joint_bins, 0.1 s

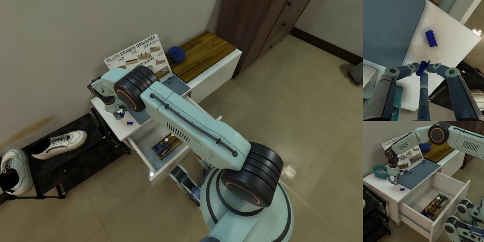R joints -12 60 54 -4 51 -72, 646 145 301, 2 0 -100, 6 100 0, 16, tips 0 -18 147, 12 8 145, -13 9 147. Torso joints 3. Base. Camera 71 166 1048, 34 -32 -89, -68 -73 0

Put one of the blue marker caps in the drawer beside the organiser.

128 119 147 130 123 121 1 128 129 127 126 128 127 129 127 127 128 128 128 128
